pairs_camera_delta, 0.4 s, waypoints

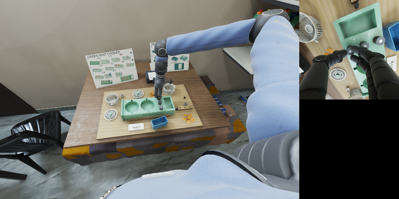R 72 -39 883, 1 65 76, -28 74 -62, 8, tips 0 -16 176, 15 14 178, -15 14 178. Base. Head -18 50. Camera 1587, 0 -64 -77

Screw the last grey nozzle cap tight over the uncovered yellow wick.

position x=-2 y=+0 z=+0 rotation rx=-0.3 ry=-29.0 rz=-34.5 grip=+1 thumb thumb_x=+0 thumb_y=+0 thumb_z=+0 index index_x=+0 index_y=+0 index_z=+0 middle middle_x=+0 middle_y=+0 middle_z=+0 | base forward=+0 left=+0 turn_left=+0.0 | head pan=-0.1 tilt=+0.0
